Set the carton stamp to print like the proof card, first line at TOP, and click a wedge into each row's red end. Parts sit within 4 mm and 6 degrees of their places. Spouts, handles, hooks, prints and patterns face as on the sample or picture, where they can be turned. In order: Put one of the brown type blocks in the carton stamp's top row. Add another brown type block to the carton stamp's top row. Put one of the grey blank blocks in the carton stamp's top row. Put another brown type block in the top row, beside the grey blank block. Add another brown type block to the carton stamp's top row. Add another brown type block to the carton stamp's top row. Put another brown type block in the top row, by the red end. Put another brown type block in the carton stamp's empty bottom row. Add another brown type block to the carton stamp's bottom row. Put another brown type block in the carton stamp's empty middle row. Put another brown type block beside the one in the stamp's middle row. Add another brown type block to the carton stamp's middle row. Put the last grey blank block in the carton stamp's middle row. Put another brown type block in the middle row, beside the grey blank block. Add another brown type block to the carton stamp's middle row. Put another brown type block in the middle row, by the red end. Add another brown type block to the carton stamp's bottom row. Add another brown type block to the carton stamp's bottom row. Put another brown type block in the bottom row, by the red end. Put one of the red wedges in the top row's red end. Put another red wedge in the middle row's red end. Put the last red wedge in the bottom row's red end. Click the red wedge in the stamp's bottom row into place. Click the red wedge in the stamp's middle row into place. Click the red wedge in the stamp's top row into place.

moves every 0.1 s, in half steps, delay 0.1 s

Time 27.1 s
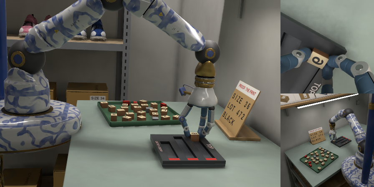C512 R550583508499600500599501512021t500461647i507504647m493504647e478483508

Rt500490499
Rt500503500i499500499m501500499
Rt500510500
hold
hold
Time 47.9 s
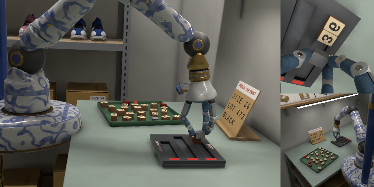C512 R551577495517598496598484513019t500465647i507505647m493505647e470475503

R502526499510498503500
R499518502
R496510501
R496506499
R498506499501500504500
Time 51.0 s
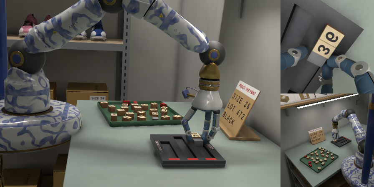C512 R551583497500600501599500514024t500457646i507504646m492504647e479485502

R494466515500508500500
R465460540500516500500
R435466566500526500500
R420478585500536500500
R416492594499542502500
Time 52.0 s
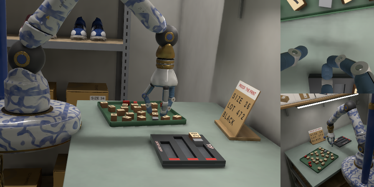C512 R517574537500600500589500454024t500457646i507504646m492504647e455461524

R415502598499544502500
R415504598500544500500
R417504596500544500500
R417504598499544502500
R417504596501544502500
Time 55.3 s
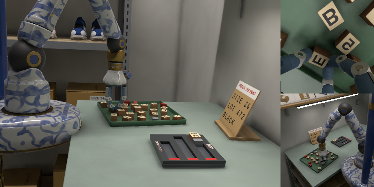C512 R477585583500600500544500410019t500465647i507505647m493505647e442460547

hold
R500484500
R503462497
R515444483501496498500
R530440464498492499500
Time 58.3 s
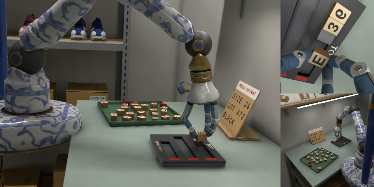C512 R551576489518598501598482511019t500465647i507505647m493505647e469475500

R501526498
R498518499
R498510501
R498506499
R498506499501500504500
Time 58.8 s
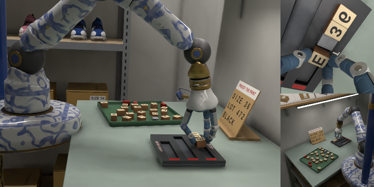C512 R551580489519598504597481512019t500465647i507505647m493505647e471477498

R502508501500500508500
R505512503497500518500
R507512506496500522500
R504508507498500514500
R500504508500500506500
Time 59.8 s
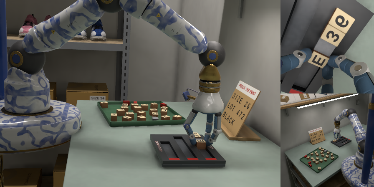C512 R552583491503600502599497512019t500465647i507505647m493505647e478485500

R502502501t500489500i500499499m501499499
Rt500481499i500498498
Rt500474497i500498497m501498498
Rt500489499i500500499m501500499
Rt500504500
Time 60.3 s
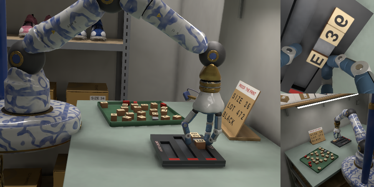C512 R552583491503600502599496512032t500444645i507503646m493503646e478485500

Rt500513502i499501501m500501501
Rt500511501
Rt500507501
Rt500503500
hold
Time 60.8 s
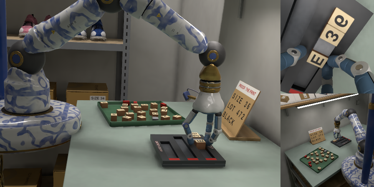C512 R552583491503600502599496512025t500456647i507504647m492504647e478485500

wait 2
R501498502500498500500
R502482509500496500500
R499466520500490500500
R487460550500478500500
R474466582499466502500
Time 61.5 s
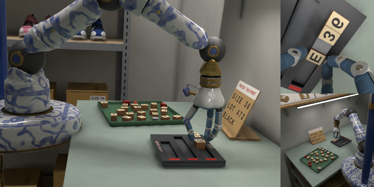C512 R552579493503600502599496516024t500457647i507504647m492504647e477483501

R466480607499454502500
R465494619499446502500
R464500621499444502500
R464502623500442500500
R464504623500442500500e492488531
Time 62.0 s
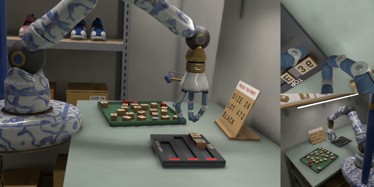C512 R543574521501600502583498556024t500457647i507504647m492504647e471474511

R464504621499442502500
R466504621499442502500
R466502623500442500500
R464502621500444500500
R464504621500442500500
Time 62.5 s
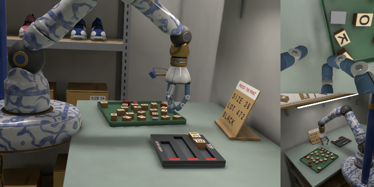C512 R534574555500600501540499591024t500457647i507504647m492504647e470473522

R464504621500442500500
R464504623500442500500
R464504621500446500500
R465506619500448500500
R466508615500456500500
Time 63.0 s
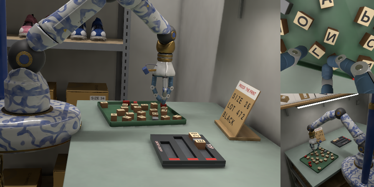C512 R524575588500600500487500599024t500457647i507504647m492504647e473477536

R469512602501468498500
R479520573502482499500
R486522544502492501500
R495516519
hold
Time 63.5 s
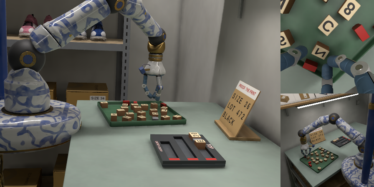C512 R516578612500600500462500592024t500457647i507504647m492504647e474485550

hold
hold
hold
R501514498
R501528498
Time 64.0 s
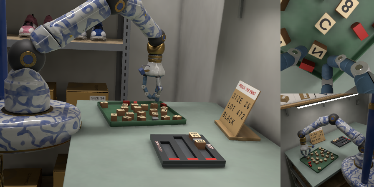C512 R516579612500600500462500592024t500457647i507504647m492504647e475486550

R500532500
R500528500
R498518499
hold
hold
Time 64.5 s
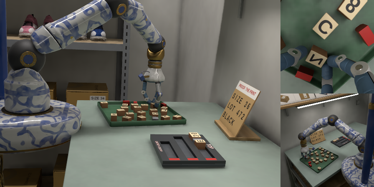C512 R516585612500600500462500592024t500457647i507504647m492504647e476488551

hold
Rt500508500
hold
hold
hold
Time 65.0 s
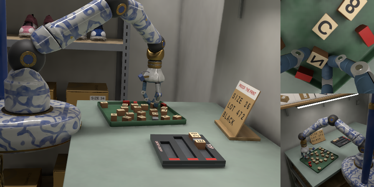C512 R516585612500600500462500592021t500462647i507505647m492505647e476488551

Rt500504499i499499500m501499499
Rt500506499i499498500m502498499
Rt500507498i499497499m502497498
Rt500508498m503496498
Ri498496498m503496497
Ri498495497m503495497
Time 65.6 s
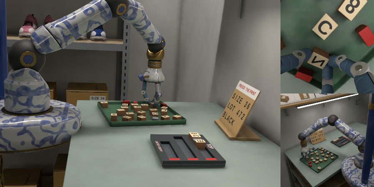C512 R516585612500600500462500592019t500465646i507505647m493505647e476488551

hold
hold
R500482500
R503460497500502500500
R506444479500506500500
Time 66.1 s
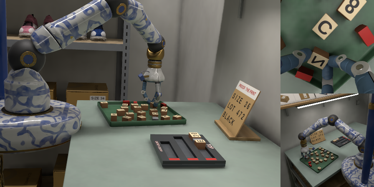C512 R516584612500600500462500592019t500465646i508504646m493504646e475488551

R512440455500512500500
R521456421502522501500
R530476392504534501500
R534492379503546503500e491466425
R532500376503554503500
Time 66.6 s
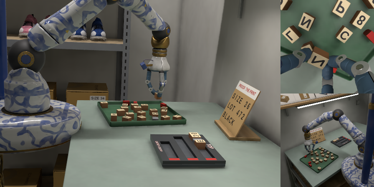C512 R521571596500600502479498598019t500465646i508504646m493504646e471477539

R533504374504556501500
R532504376504556501500
R532504376506558502500
R533504374504558499500
R532502376504558499500
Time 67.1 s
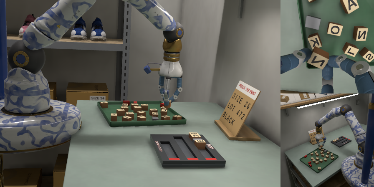C512 R530571562501600507531493595019t500465646i508504646m493504646e468471521

R532502378505558497500
R532504378503558497500
R532504376503558497500
R533504374503558497500
R532504376503556497500
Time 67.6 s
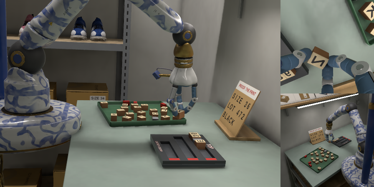C512 R539571528508599509576488564019t500465646i508504646m493504646e465469510

R532504378502554494500
R532504378500552494500
R530508384499544496500
R527514397501532498500
R520520425501518498500
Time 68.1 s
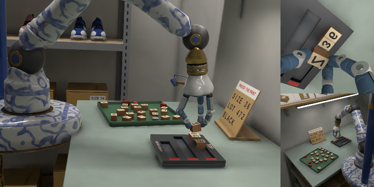C512 R548572495515599506596484521019t500465646i508504646m493504646e468473500

R512522455499508498500
R505514481
R502506494
hold
hold
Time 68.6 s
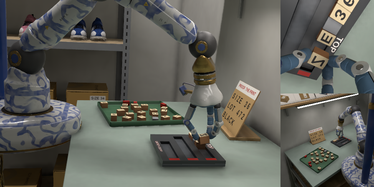C512 R552576483517598504598483512019t500465646i508504646m493504646e470478496

R501516502499502502500
R501528502
R502528501
R498518499502500501500
R496510501
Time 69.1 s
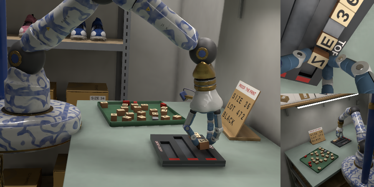C512 R552580483516599504598484511019t500465646i508504646m493504646e472480496

R496504501499500502500
R500506500499500504500
R502510501499500510500
R503510505497500518500
R504510507496500522500
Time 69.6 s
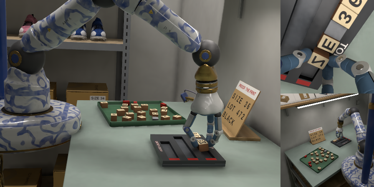C512 R552582484508600504599491511019t500465646i508505646m493505646e476484496

R504508509498500514500
R500506508498500506500
R500504506499500504500
R503504505
R504504501499500502500
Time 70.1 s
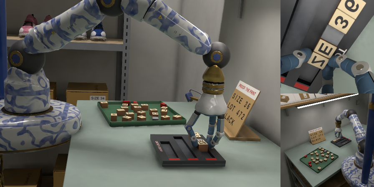C512 R552583486500600502599499511019t500465646i508504646m493505646e479488498

hold
hold
hold
Rt500488500i499499501m500499501
Rt500481499i498499501m499499501
Rt500477498m499498502
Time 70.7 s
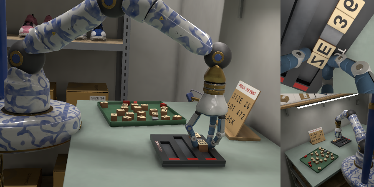C512 R553583486500600502599500511022t500460647i508504647m493504647e480488498

Rt500493499i499500500m500499500
Rt500506500m501500499
Rt500512501i500500499m502500498
Rt500509501m503500497
Rm501500499
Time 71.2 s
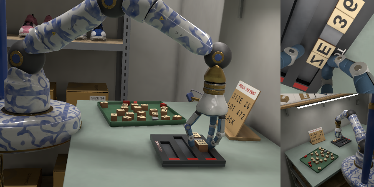C512 R553583486500600502599500511026t500454646i507504647m493504647e480488498

hold
Rm500500501
hold
hold
R502500501
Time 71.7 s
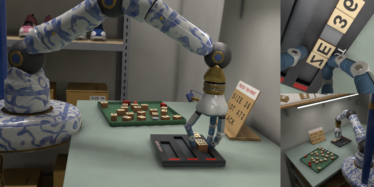C512 R553583486500600502599500511024t500456646i507504647m493504647e480488498

R503498503
R502482507
R494466515500498500500
R470460542500494500500
R447464569500492500500
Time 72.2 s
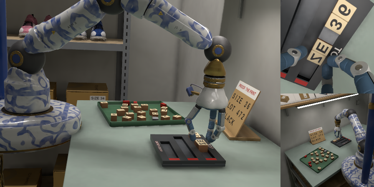C512 R552578488500600502599500512024t500456646i507504647m493504647e479486499

R433478590500490500500
R429492599499488502500e451442537
R428500603499488502500
R428502603499486502500
R427502605499486502500
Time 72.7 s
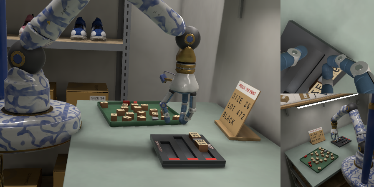C512 R533574514500600501597499522024t500456646i507504647m493504647e466470509

R427502605499488502500
R428504603499488502500
R428504603500486500500
R428504603502486501500
R428502601501488502500
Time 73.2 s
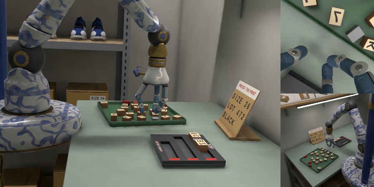C512 R513574542501600500594499535024t500456646i507504647m493504647e455461521

R428502603499488502500
R428504601500488500500
R432508596500490500500
R441514584499492502500
R460520560
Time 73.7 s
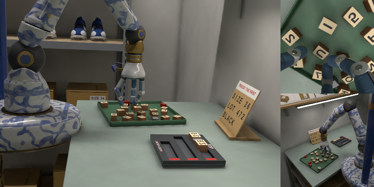C512 R493576571500600499589500545024t500456646i507504647m493504647e447458533

R474522537502498501500
R487516517
hold
hold
hold
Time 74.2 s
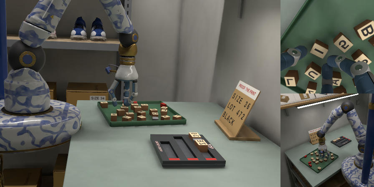C512 R489579576500600500589500545024t500456646i507504647m493504647e448459536

R502516501
R502530499
R501534498
R500528500500502500500
R500518500
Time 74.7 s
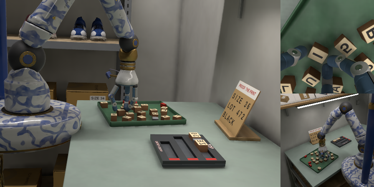C512 R489585576500600500589500545024t500456646i507504647m493504647e452462538

R500506500500500500500
hold
hold
Rt500508500
hold
hold
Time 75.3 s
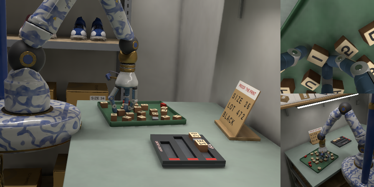C512 R489585576500600500589500545022t500460647i507504647m493504647e452462538

hold
Rt500505500m501499499
Rt500506500i498499499
Rt500508499i498498499m501498498
Rt500508498i498497498m502497498
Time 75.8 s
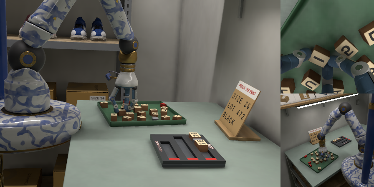C512 R489585576500600500589500545020t500465647i507505647m493505647e452462538

Ri498496498m502495498
Rt500506497i498495498m503494498
hold
hold
R500482500
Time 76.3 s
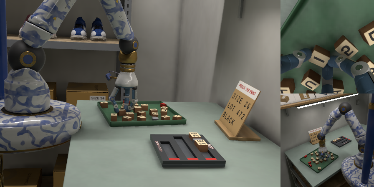C512 R489585576500600500589500545019t500464646i507505647m493505647e452462538

R503462497
R510446484
R521442466500502500500
R540456434501506498500
R559474408501508496500
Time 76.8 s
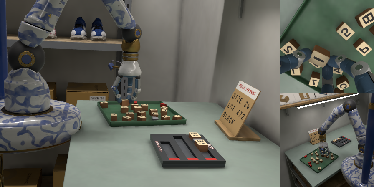C512 R494572568501600500590499543019t500464646i507504647m493504647e445457531

R567492395501510496500
R568500392501512496500
R567504393502512494500
R567504393502512494500
R567504393502512494500
